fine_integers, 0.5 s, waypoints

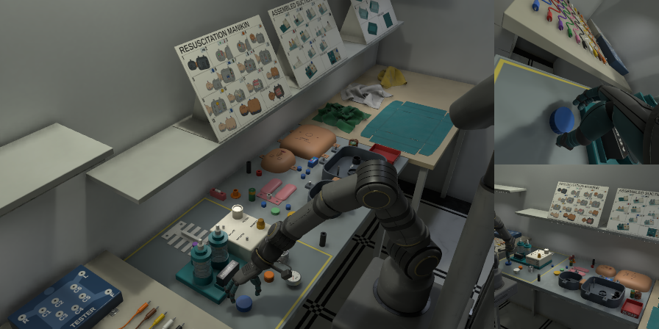R 420 224 40, 0 -1 -100, 64 77 0, 58, tips 12 4 105, 20 74 106, 5 75 105. Base. Camera -68 885 1018, 49 -68 -55, -81 -58 0
41998,22411,4041,10727,29481,-65,5805,1222,374,10482,2041,7428,10562,545,7450,10522,0,0,0

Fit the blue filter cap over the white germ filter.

41994,22773,2397,10659,29574,-10,5807,1267,441,10481,2039,7420,10561,523,7442,10524,-5,0,1
